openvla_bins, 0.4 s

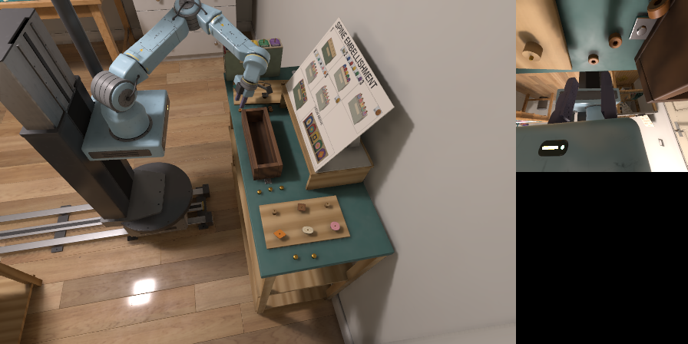R -66 -275 1169, -32 64 70, 43 76 -49, 36. Base. Camera 1670, 4 -55 -83

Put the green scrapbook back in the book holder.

130 98 90 134 154 131 255 128 128 128
